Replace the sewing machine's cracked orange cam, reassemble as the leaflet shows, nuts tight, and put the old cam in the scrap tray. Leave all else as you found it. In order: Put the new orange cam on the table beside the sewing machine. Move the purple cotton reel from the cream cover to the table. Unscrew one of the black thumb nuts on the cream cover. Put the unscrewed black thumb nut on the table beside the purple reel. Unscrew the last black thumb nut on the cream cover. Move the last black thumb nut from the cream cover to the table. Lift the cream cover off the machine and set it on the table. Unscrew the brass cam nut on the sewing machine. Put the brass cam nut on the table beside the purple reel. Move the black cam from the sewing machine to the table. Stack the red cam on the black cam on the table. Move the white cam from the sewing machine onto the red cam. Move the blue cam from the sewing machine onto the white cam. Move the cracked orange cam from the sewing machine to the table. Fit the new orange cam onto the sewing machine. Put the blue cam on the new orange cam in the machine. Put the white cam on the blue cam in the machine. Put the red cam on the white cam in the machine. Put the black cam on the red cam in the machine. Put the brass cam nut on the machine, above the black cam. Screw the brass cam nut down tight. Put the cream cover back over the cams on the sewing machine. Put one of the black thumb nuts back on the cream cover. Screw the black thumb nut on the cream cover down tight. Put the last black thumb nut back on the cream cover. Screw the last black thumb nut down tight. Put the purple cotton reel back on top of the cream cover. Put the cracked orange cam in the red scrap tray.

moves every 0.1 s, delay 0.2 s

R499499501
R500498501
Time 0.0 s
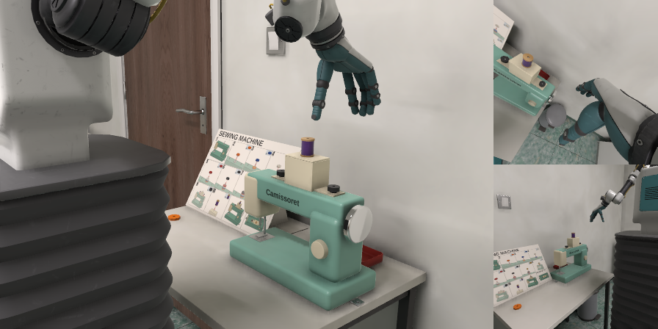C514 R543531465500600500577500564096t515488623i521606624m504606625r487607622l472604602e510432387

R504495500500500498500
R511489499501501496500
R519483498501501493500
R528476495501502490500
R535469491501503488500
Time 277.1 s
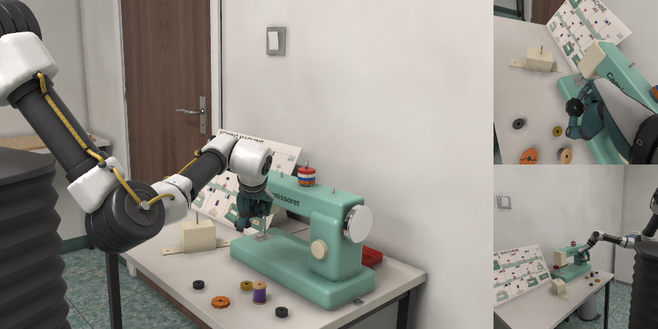C514 R501601510487599503527500596022t516521606i517572607m506544565r490541558l479541553e455565422

R523452508500516500500
R525453509500516500500
R527455510500516500500
R530457510499516500500
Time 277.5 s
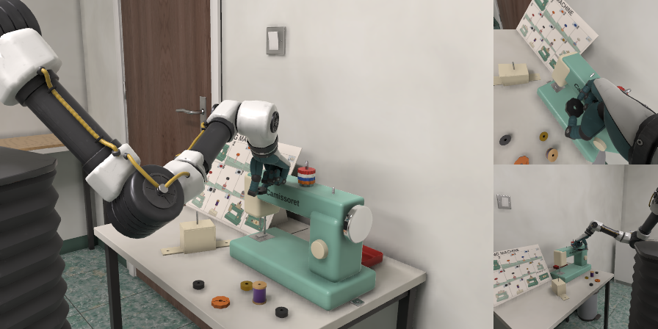C514 R511582513487599506548501588022t517521607i517572607m506544565r490542558l479541552e462560428

R534461509499515500500
R537465509500513500500
R537473506500510500500t499504499
R534482504500508499500m500500499r500500499
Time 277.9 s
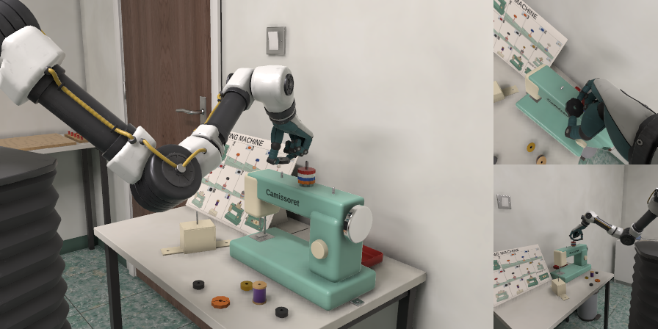C514 R525566517488599508566502575022t517521607i517572607m506544565r490542558l479541552e467553442

R524495501500505499500t500505498i501495499l500501499
R512507500t501506498i501494498m500501498r500501498
R502514499t501507498i501493498
R498514500t500504499i500495499
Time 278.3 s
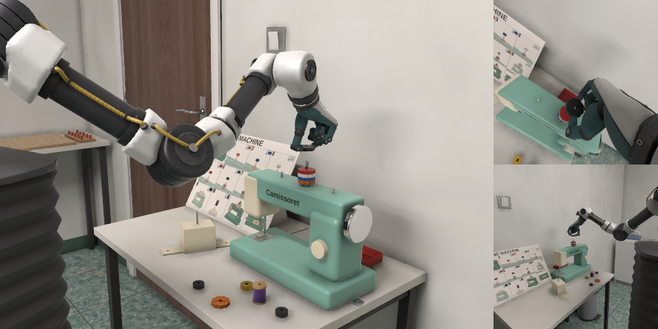C514 R537563518488599509572502570022t516521606i517572607m506544564r490542557l478542552e470548449

R498509500500501499500t500503499i501496499
Rm500499501r500499501
Rl500499501
Ri500496499
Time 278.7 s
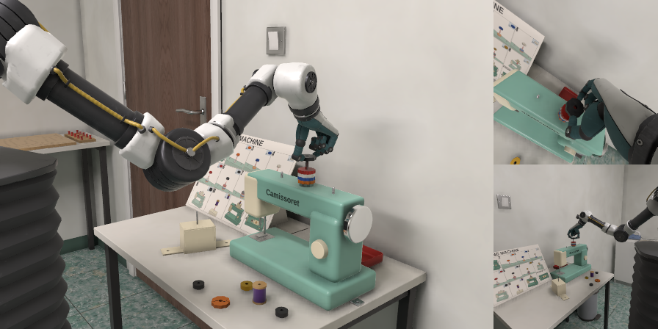C514 R537568519489599509572502569022t517521607i517572607m506545563r490543556l478542551e469550448

hold
hold
hold
R498498499
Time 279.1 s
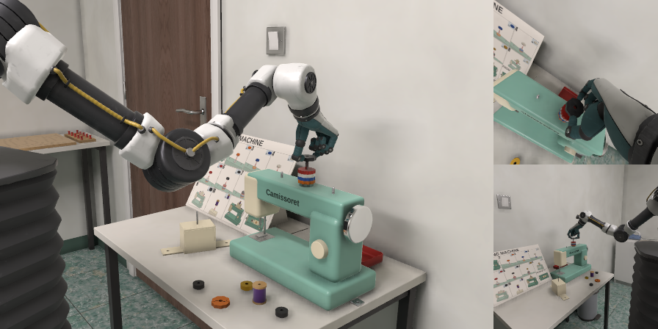C514 R536568518489599509572501569022t517521607i517572608m506544564r490542557l478541552e469550448

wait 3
R498499499
R498501499
R498502499
R499502499
hold
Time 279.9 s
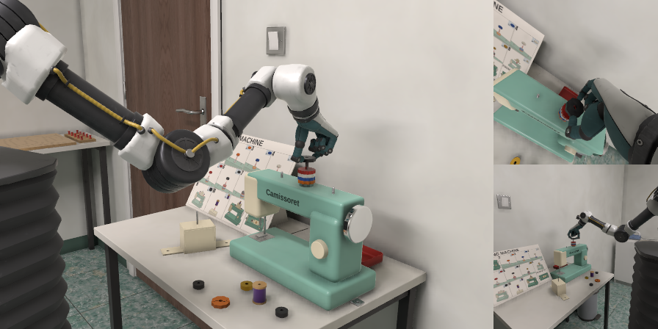C514 R536569518489599509572501569022t517521607i517572608m506544564r490542557l478541552e468551447

R498499500
hold
hold
hold
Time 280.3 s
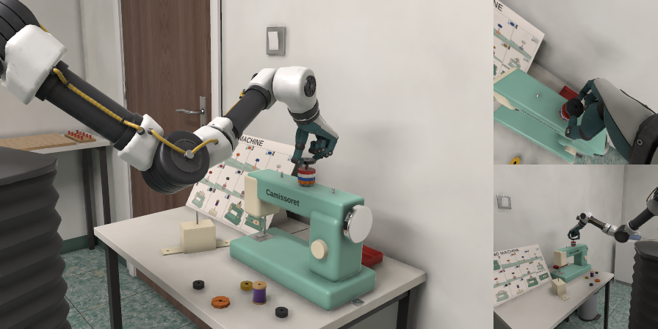C514 R536570518489599509572502569022t517521607i517572608m506544564r490542557l478541552e468551447

R499502500
R499506500
R498508499
R498506499
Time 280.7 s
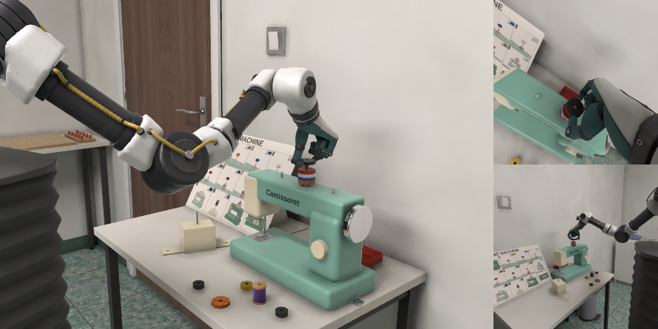C514 R536572518489599509572502569022t517521607i517572608m506544564r490542557l478541552e468551447

R498503500
hold
hold
hold
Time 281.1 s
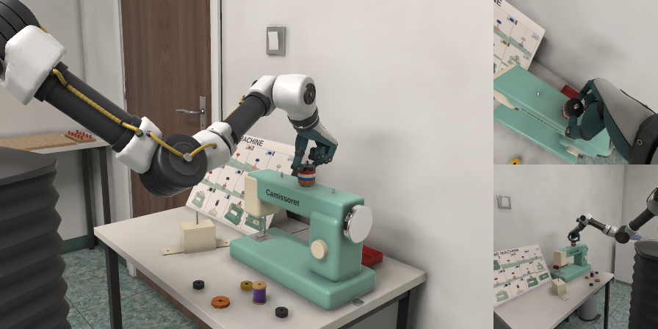C514 R536574518489599509572501569022t517521606i517572608m506544564r490542557l478541552e467552447

Rt500501500i501498500
Rt500499500i500499500
Rt500498500i500502500
Rt499496500i499504500
Rt497491505i498509504m500500503r500500502l500500502
Rt499493504m500500506l500500503
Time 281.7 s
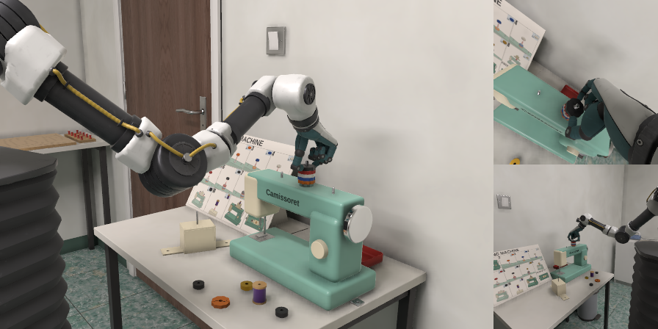C514 R536574518489599509572501569024t517520607i517574608m506544564r490542557l478541552e467552447

Ri499504503m500500506r500498506l500499503
Rm500500506l500500503
Rm500500504r500499505
Rm500500503r500500502l501500502
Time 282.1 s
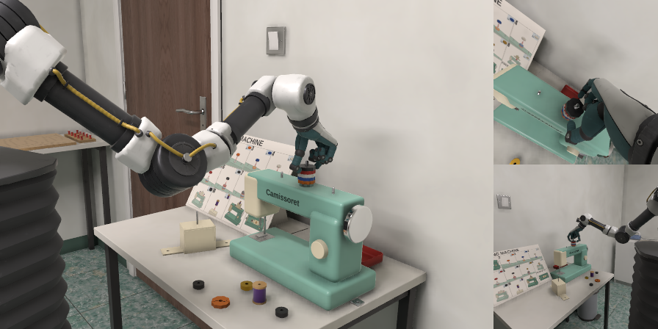C514 R536574518489599509572501569036t515512611i515581612m506544571r490540563l478540556e467552447

Rr500500502
hold
R499495499l500500501
R499489499
R499481500l500499501
